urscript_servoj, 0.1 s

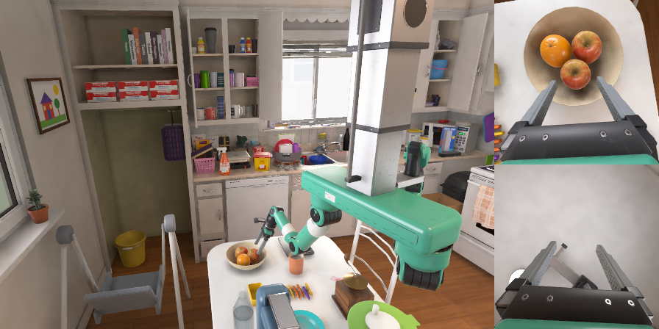R joints -40 65 95 -1 -11 1, 399 136 1552, 39 32 86, -64 77 0, 80. L joints 88 28 87 155 104 64, -83 642 831, -40 18 -90, 34 94 4, 80. Torso joints 233. Base. Camera -738 -620 1780, 41 86 -30, 90 -44 -2
servoj([-0.7003, 1.1347, 1.6636, -0.0106, -0.1833, 0.0098]) # right
rq_move(0) # right
servoj([1.5344, 0.4907, 1.5270, 2.7101, 1.8109, 1.1257]) # left
rq_move(0) # left
set_torso([0.233])
set_base([0.000, 0.000, 0.0000])

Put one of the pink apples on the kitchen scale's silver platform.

servoj([-0.7003, 1.1338, 1.6637, -0.0113, -0.1826, 0.0104]) # right
servoj([1.5784, 0.4734, 1.3879, 2.7320, 1.6469, 1.1536]) # left
set_base([0.000, 0.000, -0.0001])
